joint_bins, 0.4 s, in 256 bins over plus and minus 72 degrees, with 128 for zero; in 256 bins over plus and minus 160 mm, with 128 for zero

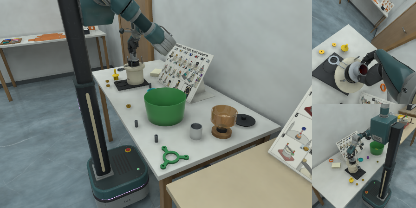R joints 44 10 -84 112 43 -67 4, 272 213 960, 1 -2 -100, -2 100 -2, 36, tips 15 19 124, 24 70 125, 6 71 124, -10 43 56, -22 42 51. Torso joints 844. Base. Camera -179 -1136 1333, 36 80 -48, 90 -43 -4

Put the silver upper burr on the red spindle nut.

127 128 127 127 127 129 127 57 128 128 128 128 128 128 128 128 128 128 128 128 128 128 128 128 128 128 128
